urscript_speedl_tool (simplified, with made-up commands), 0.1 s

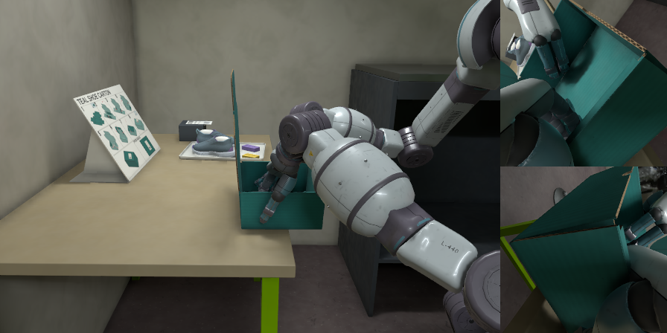R 43 409 1174, -66 75 6, -3 6 -100, 3, tips 21 46 153, 30 69 152, 6 69 153. L 40 396 936, -41 91 -7, 3 -6 -100, 45, tips 21 -29 153, 30 -97 154, 6 -91 155. Base. Camera 1217, 0 29 96, 100 -1 0

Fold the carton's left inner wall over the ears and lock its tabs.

right: speedl(in_tool([0.000, 0.000, 0.000, 0.00, 0.00, 0.00]), a=5)
right: rq_move(255)
right: set_thumb([0.000, 0.000, 0.000])
right: set_index([0.000, 0.000, 0.000])
right: set_middle([0.000, 0.000, 0.000])
left: speedl(in_tool([0.005, 0.013, 0.015, -0.40, 0.00, 0.16]), a=5)
left: rq_move(177)
left: set_thumb([0.000, 0.000, 0.000])
left: set_index([0.000, 0.000, 0.000])
left: set_middle([0.000, 0.000, 0.000])
set_base([0.000, 0.000, 0.00])
